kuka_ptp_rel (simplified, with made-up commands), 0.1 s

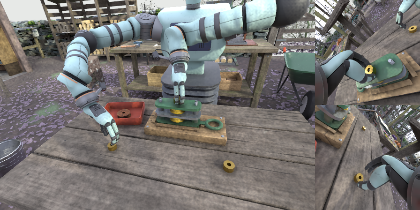R joints 79 57 -75 75 127 -54 -26, 609 -192 47, 1 0 -100, 45 89 0, 40, tips 13 13 104, 18 65 105, 4 66 105. L joints 105 33 -86 111 100 -115 157, 467 -2 122, 0 0 -100, -95 -30 0, 22, tips 12 -22 104, 18 -57 105, 3 -56 105. Torso joints 211. Base. Camera 932 79 377, -82 -27 -50, -28 96 -7

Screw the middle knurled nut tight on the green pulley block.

R: PTP_REL {A1 -0.05, A2 0.09, A3 0.04, A4 0.07, A5 0.03, A6 0.02, A7 -0.06}
L: PTP_REL {A1 -4.70, A2 2.91, A3 4.00, A4 2.49, A5 -6.90, A6 6.55, A7 -15.73}
L: GRIP(5.6)
L: SET_thumb({thumb_x -0.6, thumb_y -1.4, thumb_z -1.3})
L: SET_index({index_x -0.9, index_y 2.5, index_z -1.2})
L: SET_middle({middle_x 0.0, middle_y 2.1, middle_z -0.5})
